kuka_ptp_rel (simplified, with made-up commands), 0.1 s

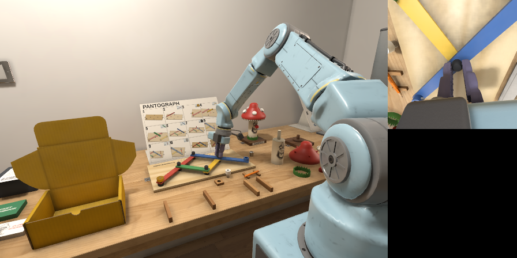R joints 115 58 29 92 -33 47 -109, 29 -550 50, 20 5 -98, 26 -97 1, 15. Torso joints 512. Base. Camera 377 144 403, -30 -91 -29, -94 33 -5

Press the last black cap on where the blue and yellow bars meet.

PTP_REL {A1 0.01, A2 0.29, A3 -0.10, A4 -0.11, A5 -0.04, A6 -0.19, A7 -0.02}
GRIP(0.0)
